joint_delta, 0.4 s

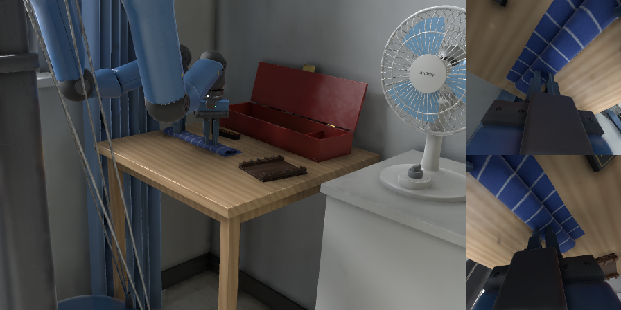R joints -31 13 91 0 -104 -28, 453 6 790, 0 0 -100, 85 -52 0, 14. L joints -8 5 102 0 -107 -53, 457 161 790, 0 0 -100, -88 -48 0, 14. Torso joints 651. Base. Camera -483 -1065 1226, 66 68 -32, 73 -68 3

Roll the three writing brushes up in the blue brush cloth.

R546607337500555454499 L511618338500543489499
